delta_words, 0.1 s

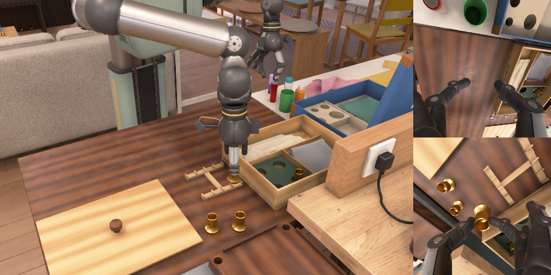R 73 575 739, 5 100 -4, 11 4 99, 19, tips 0 -19 144, 23 79 145, 0 18 146, -23 77 145. L 221 526 1198, 3 98 -20, 57 -18 -80, 40, tips 0 30 145, 23 -102 129, 0 -28 147, -23 -103 129. Base. Camera 1505, 0 55 84, 100 0 0

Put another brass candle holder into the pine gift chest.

R right 35 up 1 away 10 tipaway 0 close 15t500508497i500500500m500486495r500500500 L right 0 open 1t500500500i500500501m500500500r500499500 B500500500
